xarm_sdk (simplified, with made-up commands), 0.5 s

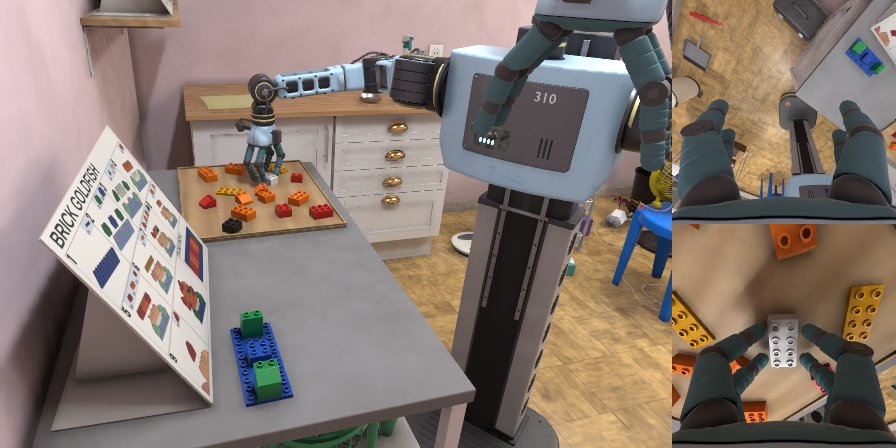R 109 -639 35, 0 0 -100, -99 -11 0, 36, tips 19 -26 131, 19 26 131, -19 26 131, -19 -26 131. L 558 164 405, 0 0 -100, 0 -100 0, 112, tips 19 66 131, 19 -66 131, -19 -66 131, -19 66 131. Base. Camera 997 248 511, -72 -52 -45, -60 80 4
right.set_servo_cartesian([108.9, -638.7, 35.1, 179.9, 0.2, -83.7])
right.set_gripper_position(272)
right.move_thumb(19.0, -26.2, 131.0)
right.move_index(18.6, 25.7, 130.8)
right.move_middle(-18.6, 25.7, 130.8)
right.move_ring(-18.6, -26.0, 130.8)
left.set_servo_cartesian([558.3, 163.6, 405.4, -179.9, 0.1, 0.0])
left.set_gripper_position(850)
left.move_thumb(18.6, 66.1, 131.0)
left.move_index(18.6, -66.1, 131.0)
left.move_middle(-18.6, -66.1, 131.0)
left.move_ring(-18.6, 66.1, 131.0)
base.move(0.0, 0.0, 0.0)

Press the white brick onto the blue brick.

right.set_servo_cartesian([109.0, -638.9, 30.3, 179.9, 0.1, -83.7])
right.set_gripper_position(179)
right.move_thumb(19.0, -15.7, 131.3)
right.move_index(18.6, 15.8, 131.4)
right.move_middle(-18.6, 15.8, 131.4)
right.move_ring(-18.6, -15.8, 131.4)
left.set_servo_cartesian([558.1, 163.8, 405.5, -180.0, 0.2, 0.0])
base.move(0.1, 0.0, 0.0)
